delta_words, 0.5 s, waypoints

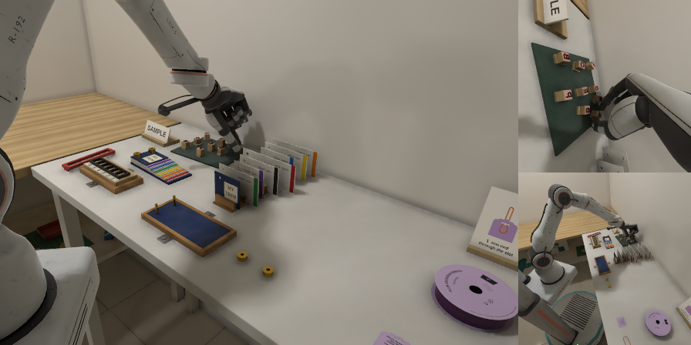R -45 405 1009, 50 87 3, -1 -3 100, 10, tips 29 42 177, 30 91 178, 8 56 92, -14 53 84, -30 53 77. Base. Camera 444, 2 44 90, 100 -4 0

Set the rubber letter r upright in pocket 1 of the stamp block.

R right 0 close 9t500507500i500493500m500501499r500500499l501500500
